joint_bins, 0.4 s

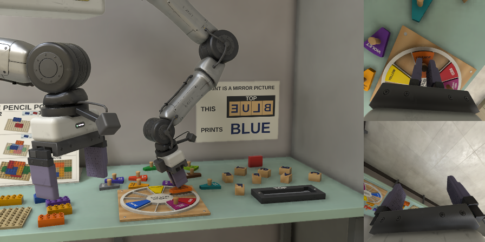R joints 50 21 -72 74 -125 78 22, 550 -104 233, 2 6 -100, 45 -89 -5, 94. L joints 25 49 -106 100 15 -71 -2, 161 338 55, 3 38 -92, 100 -5 1, 14. Torso joints 601. Base. Camera 1134 -282 413, -83 54 -15, 54 84 -1

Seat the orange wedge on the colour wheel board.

128 128 128 128 128 128 128 255 126 125 128 122 127 131 128 0 128 128 128 128
